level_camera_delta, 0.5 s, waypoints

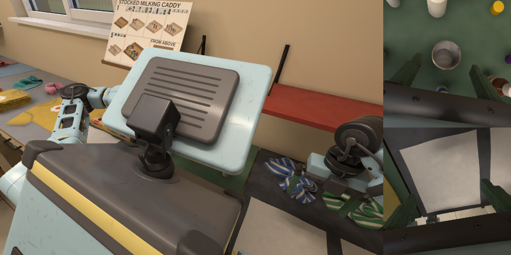R 338 403 275, 0 100 0, 87 0 -50, 110. L -55 503 698, 25 87 43, 86 0 -51, 82. Base. Camera 607, 3 57 82, 100 -5 0

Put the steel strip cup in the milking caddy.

R500500500 L502508505501500499500
